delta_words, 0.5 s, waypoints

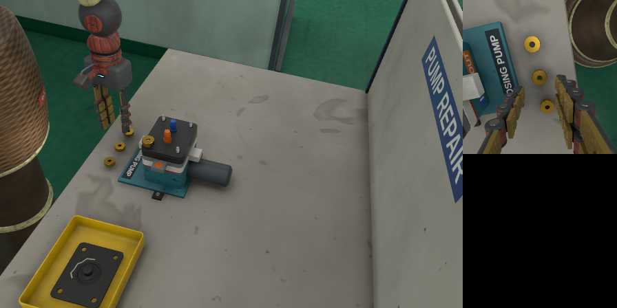R -227 638 723, -1 100 -1, -92 0 40, 40. Camera 737, 7 71 70, 100 -10 0

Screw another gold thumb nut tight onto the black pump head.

R left 1 down 52 ccw 18 close 1
